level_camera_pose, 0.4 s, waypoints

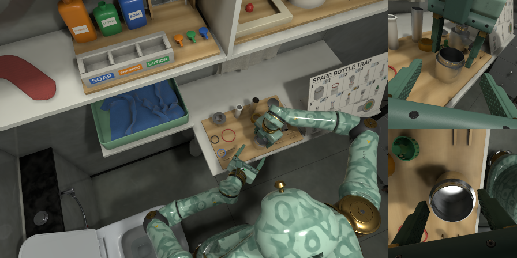R 292 1022 439, 0 100 0, 56 1 -83, 70. L 236 995 360, 55 23 80, 82 1 -57, 84. Base. Camera 1898, -1 90 43, 100 1 0
R573756360500600500556501417070 L559749340555523580582501443084 B500500500

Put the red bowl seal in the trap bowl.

R570746361500600500544500410070
